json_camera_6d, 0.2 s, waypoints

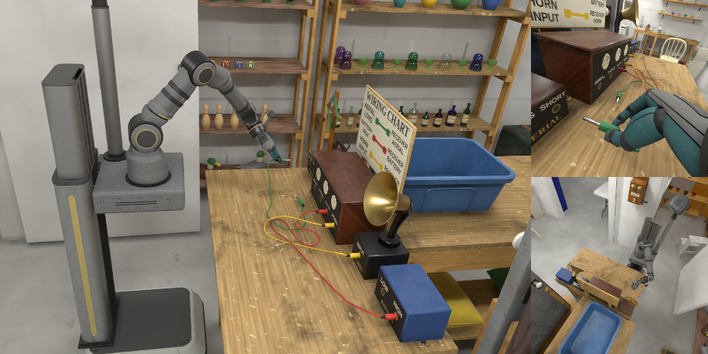R 51 -65 1702, 51 70 50, 17 48 -86, 3, tips 14 29 104, 13 50 105, 6 38 53. Base. Camera 847, 6 -88 -48
{"arm": {"position": [0.051, -0.065, 1.702], "rotation": [0.843, -0.522, -0.126, 0.172, 0.484, -0.858], "gripper": 0.003, "thumb": [0.014, 0.029, 0.104], "index": [0.013, 0.050, 0.105], "middle": [0.006, 0.038, 0.053]}, "base": [0.000, 0.000, 0.000]}

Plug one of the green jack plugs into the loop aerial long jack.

{"arm": {"position": [0.051, -0.065, 1.701], "rotation": [0.843, -0.522, -0.127, 0.171, 0.485, -0.857], "gripper": 0.000, "thumb": [0.015, 0.040, 0.101], "index": [0.015, 0.039, 0.102], "middle": [0.006, 0.038, 0.052]}, "base": [0.000, 0.034, 0.000]}
